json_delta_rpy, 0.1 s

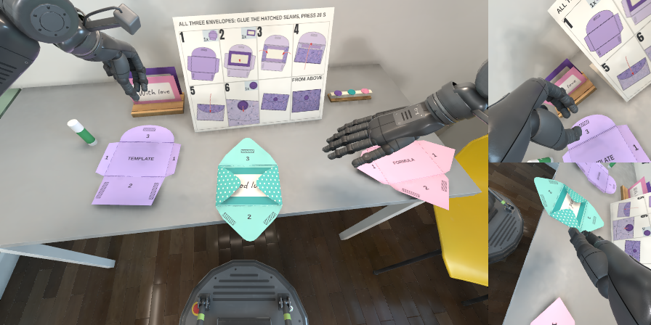R 389 -294 121, -3 -18 -98, 17 97 -18, 30, tips 56 103 75, 27 144 97, 4 153 102, -18 145 97, -40 123 85. L 540 248 188, -8 0 -100, -100 0 8, 20, tips 15 -29 125, 24 -64 126, 6 -64 125, -10 -41 66, -21 -39 60. Base. Head 0 49. Camera 147 0 495, 53 0 -85, 0 -100 0

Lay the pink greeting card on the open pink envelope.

{"right": {"position": {"x": -0.3, "y": 0.0, "z": 0.1}}, "left": {"position": {"x": 22.2, "y": 7.0, "z": -0.5}, "rotation": {"roll": -0.1, "pitch": -0.1, "yaw": 0.2}}}
